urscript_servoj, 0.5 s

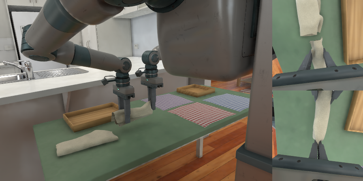R joints 80 43 -110 118 69 -70 -3, 487 -209 76, 0 -1 -100, 99 -13 0, 4. L joints 77 9 -107 98 73 -73 -5, 507 -43 58, 1 0 -100, 99 -14 1, 41. Torso joints 739. Base. Camera -175 437 413, 75 -61 -25, -64 -76 -5
servoj([1.3924, 0.7479, -1.9269, 2.0551, 1.2087, -1.2270, -0.0437]) # right
rq_move(248) # right
servoj([1.3379, 0.1639, -1.8724, 1.7053, 1.2717, -1.2756, -0.0835]) # left
rq_move(173) # left
set_torso([0.739])
set_base([0.000, 0.000, 0.0000])

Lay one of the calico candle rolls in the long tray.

servoj([1.4051, 0.6136, -1.8879, 1.8671, 1.2720, -1.2238, -0.1140]) # right
rq_move(255) # right
servoj([1.3574, 0.2374, -1.8540, 1.6123, 1.2994, -1.2447, -0.2392]) # left
rq_move(189) # left
set_base([0.000, 0.000, 0.0003])
